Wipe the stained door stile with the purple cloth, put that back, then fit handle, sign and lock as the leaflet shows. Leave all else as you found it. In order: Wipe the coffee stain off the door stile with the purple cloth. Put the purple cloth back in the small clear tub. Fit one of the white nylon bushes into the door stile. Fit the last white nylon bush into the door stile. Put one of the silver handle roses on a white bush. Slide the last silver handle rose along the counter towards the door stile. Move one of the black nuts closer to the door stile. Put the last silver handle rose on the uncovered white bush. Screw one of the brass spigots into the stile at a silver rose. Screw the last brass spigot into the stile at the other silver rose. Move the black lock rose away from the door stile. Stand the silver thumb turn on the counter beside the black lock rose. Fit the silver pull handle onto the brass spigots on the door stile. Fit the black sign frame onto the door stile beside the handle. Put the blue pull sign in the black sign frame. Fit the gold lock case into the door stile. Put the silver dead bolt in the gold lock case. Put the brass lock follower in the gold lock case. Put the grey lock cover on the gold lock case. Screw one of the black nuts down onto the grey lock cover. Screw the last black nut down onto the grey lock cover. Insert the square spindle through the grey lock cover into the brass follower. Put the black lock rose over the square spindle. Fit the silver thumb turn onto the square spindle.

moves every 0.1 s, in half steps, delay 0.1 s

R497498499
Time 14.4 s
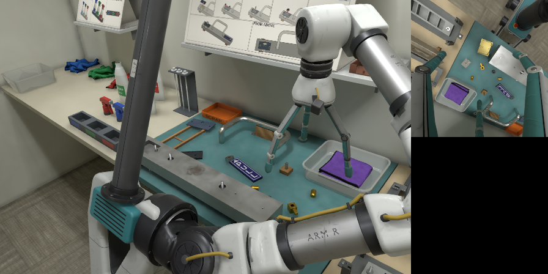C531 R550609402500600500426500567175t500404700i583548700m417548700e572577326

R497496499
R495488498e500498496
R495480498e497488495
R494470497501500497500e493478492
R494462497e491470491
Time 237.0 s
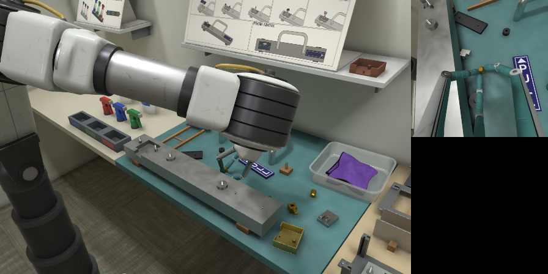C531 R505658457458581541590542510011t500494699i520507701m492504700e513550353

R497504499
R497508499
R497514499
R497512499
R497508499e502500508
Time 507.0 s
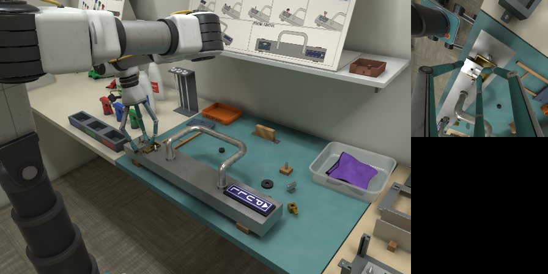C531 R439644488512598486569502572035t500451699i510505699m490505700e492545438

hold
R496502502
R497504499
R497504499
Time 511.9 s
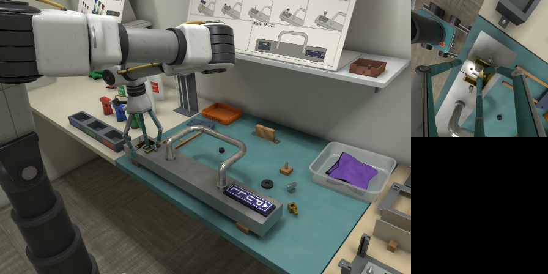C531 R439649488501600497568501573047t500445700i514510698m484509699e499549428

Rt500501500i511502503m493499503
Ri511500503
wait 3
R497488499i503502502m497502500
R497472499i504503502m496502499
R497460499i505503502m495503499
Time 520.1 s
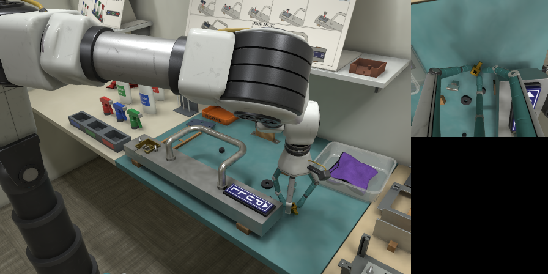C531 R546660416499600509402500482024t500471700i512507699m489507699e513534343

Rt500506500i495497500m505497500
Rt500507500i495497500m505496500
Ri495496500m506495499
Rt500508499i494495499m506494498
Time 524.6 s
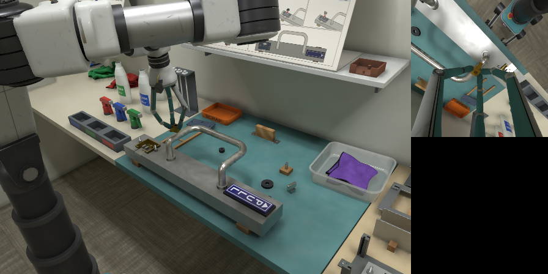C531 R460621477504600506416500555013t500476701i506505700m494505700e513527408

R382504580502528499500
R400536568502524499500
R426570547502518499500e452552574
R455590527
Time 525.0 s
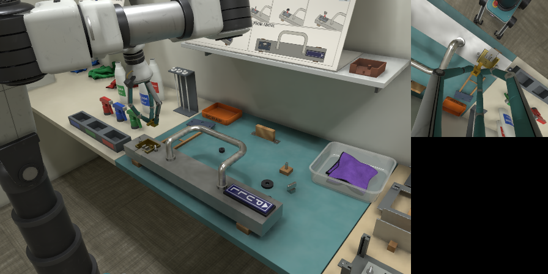C531 R444622489506600506425500566013t500476701i506505700m494505700e505530424

R479588511
R492568502
R497544499
hold
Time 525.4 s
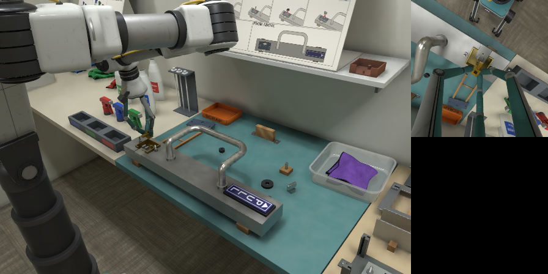C531 R439638492506600506428500569013t500476701i506505700m494505700e500541429

R497508499
hold
hold
R498498501
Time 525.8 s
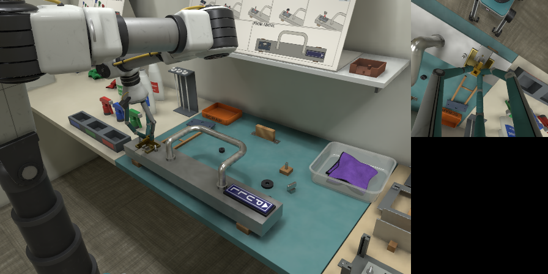C531 R439640492506600507428500569013t500476701i506505700m494505700e500542429

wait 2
R497498499498500501500
R497498499496498502500
hold
R497498499496498500500
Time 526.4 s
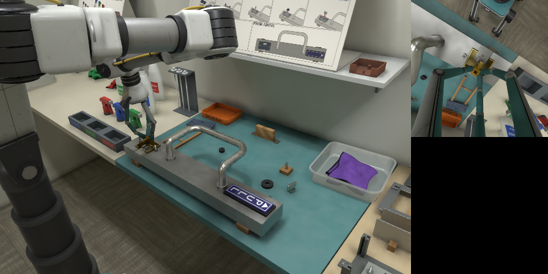C531 R439640492505600506428500569013t500476701i506505700m494505700e500541429

R497500499
R497502499
R497508499
R497514499
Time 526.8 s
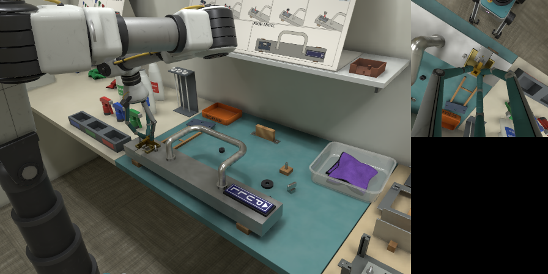C531 R439640492505600504427501568013t500476701i506505700m494505700e500541430

R497518499
R498522501
R497522499
R497520499
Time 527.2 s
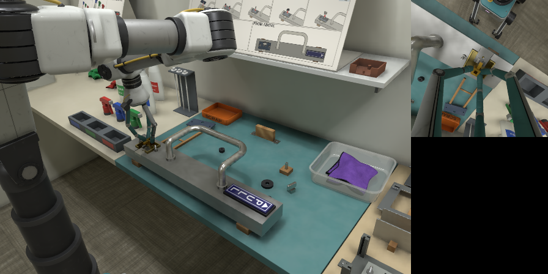C531 R439643492505600504427501568013t500476701i506505700m494505700e499544430

R497512499
R497506499
hold
hold
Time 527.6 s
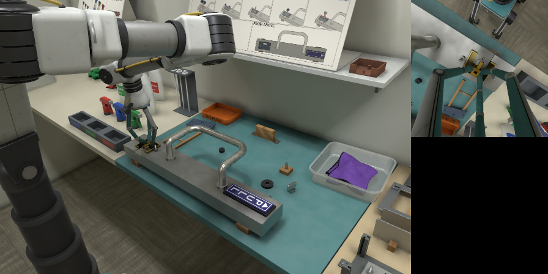C531 R439646492505600504427501568013t500476701i506505700m494505700e499545430

hold
Rt500493500i503502500m497502500
Rt500494500i505503500m495503500
Rt500495499i506503500m494503500
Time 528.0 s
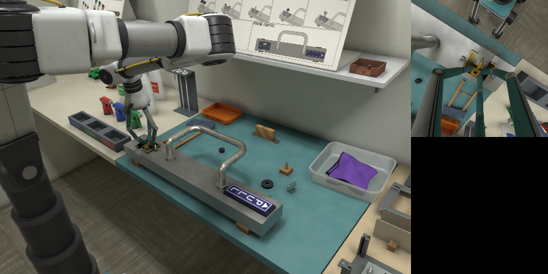C531 R439646492505600504427501568019t500472700i508506700m492506700e499545430

Rt500496499i502501500m497502500
Rt500498500i498499500m498501501
Rt500500501m500499502
Rm503497501
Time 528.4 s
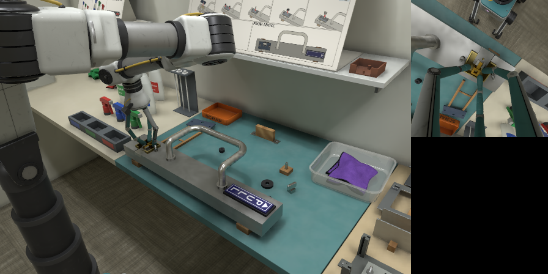C531 R439646492505600504427501568024t500468700i510507700m491507699e499545430

Ri499499500m503496501
Rm503497500
hold
Rm500498498
Rm497500499
Rm495501499
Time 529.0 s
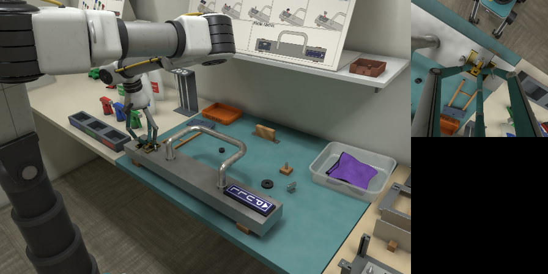C531 R439646492505600504427501568019t500470701i508506700m493505700e499545430

Rm495502499
Rm496502500
R498486501t500507499i513506499m487508501
R498464501t500501499i517509499m480511501
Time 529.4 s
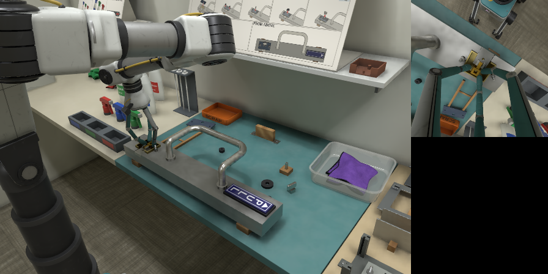C531 R439646492505600504427501568024t500472700i511507700m488507699e499545430

R506438511502498499500t500493499i520510499m473515500
R520418523503496496500t500486500i517509500m478512499e514442497
R542422548507494492500t500484500i515509500m488507500e510440501
R567446573511492487500t500485500i514508500m493504500e505452504
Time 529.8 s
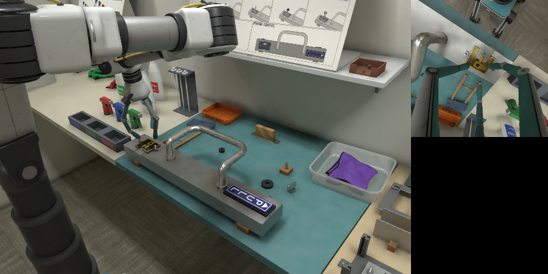C531 R441636494506600506426501568067t500462700i533518699m461522699e500540430

R585474593515492485500
R593492604515490482500m498501500
R598498608517490481500i501501500
R598500608516488480500e488498516
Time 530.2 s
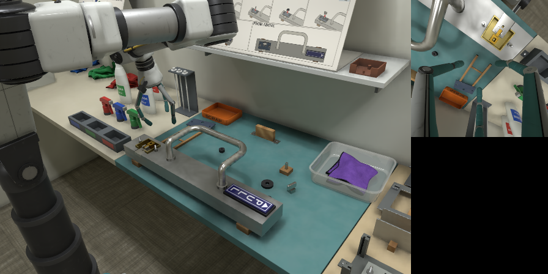C531 R458632512515598514423502563087t500450700i544525699m457525699e499534432

R598500608516488480500e486498517
R599500606516488480500e484500520
R599508606517490481500e479512525
R596522605514492483500
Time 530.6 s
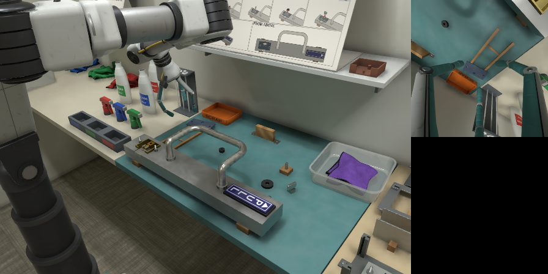C531 R473632528523595523419505559087t500450700i543525699m457525699e497534434

R592546598511494487500
R585568593
R576580581
R564578568
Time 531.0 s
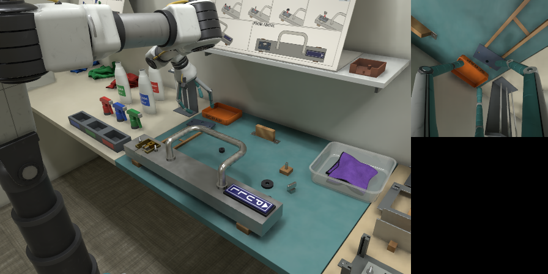C531 R488640545527592528418507557087t500450700i543525699m457525699e491539440

R545564549
R524548528
R508530511
hold
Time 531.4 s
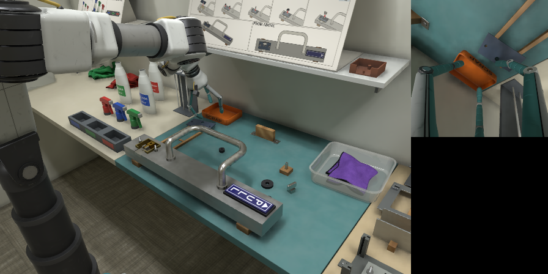C531 R496651553528592529418507557087t500450700i543525699m457525699e482550446

hold
R497500499
hold
hold
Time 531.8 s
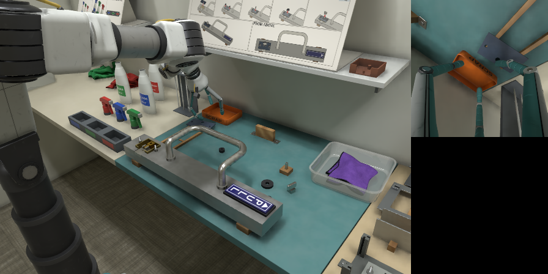C531 R496651553528592529418507557087t500450700i543525699m457525699e481551446

hold
R496506497
R496514497498500501500e487506509
R496520497
R497518499
